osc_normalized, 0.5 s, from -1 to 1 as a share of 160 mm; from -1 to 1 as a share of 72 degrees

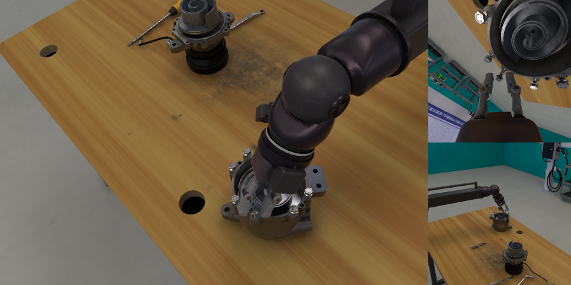R 137 1197 133, 4 49 -87, -51 -74 -44, 22. Camera -48 1348 628, 51 -30 -81, -65 -75 -13

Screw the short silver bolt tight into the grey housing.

[0.003, -0.005, -0.001, -0.026, -0.354, 0.623, 0.38]
